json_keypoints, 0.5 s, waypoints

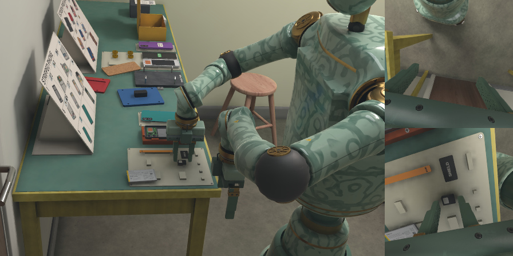R 409 -178 31, 0 -1 -100, -100 1 0, 34. L 335 126 118, 0 1 -100, 0 100 1, 110. Base. Camera 581 1031 859, -14 -85 -51, -99 10 9
{"right": {"points": [409.1, -177.0, 150.9, 436.3, -177.8, 30.9, 382.0, -177.4, 30.9]}, "left": {"points": [335.5, 125.2, 238.2, 335.4, 190.9, 118.6, 335.5, 60.9, 117.8]}, "base": [0.0, 0.0, 0.000]}

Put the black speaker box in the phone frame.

{"right": {"points": [409.0, -177.7, 142.0, 436.3, -178.5, 22.0, 381.9, -178.1, 21.9]}, "left": {"points": [335.5, 125.1, 238.1, 335.4, 190.9, 118.6, 335.5, 60.9, 117.7]}, "base": [0.2, -0.1, 0.000]}
